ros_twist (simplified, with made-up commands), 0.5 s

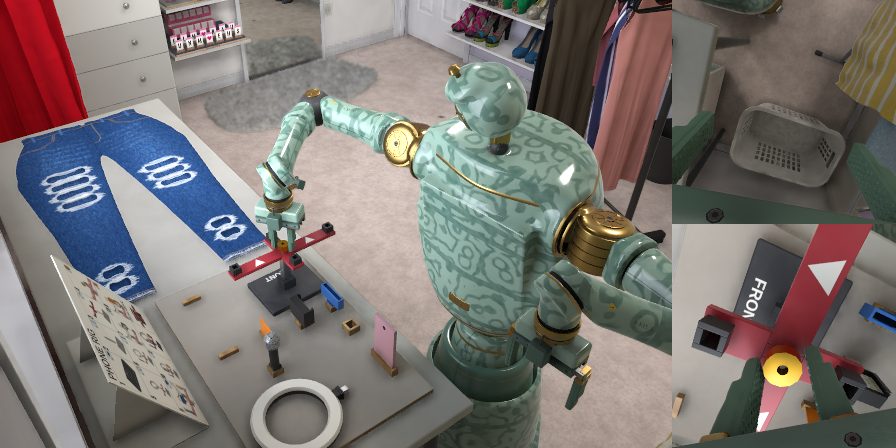R 361 -398 167, 0 0 -100, -51 86 0, 35. L 334 308 286, 0 0 -100, 0 100 0, 110. Base. Camera 1017 596 1144, -51 -61 -61, -76 65 -2

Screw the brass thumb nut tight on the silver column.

right_twist: {linear: {x: -0.001, y: -0.001, z: 0.000}, angular: {x: 0.00, y: 0.01, z: 2.08}}
right_gripper: {position: 0.035}
left_twist: {linear: {x: 0.000, y: 0.000, z: 0.000}, angular: {x: 0.00, y: 0.00, z: 0.00}}
left_gripper: {position: 0.110}
cmd_vel: {linear: {x: 0.000, y: 0.000}, angular: {z: 0.000}}
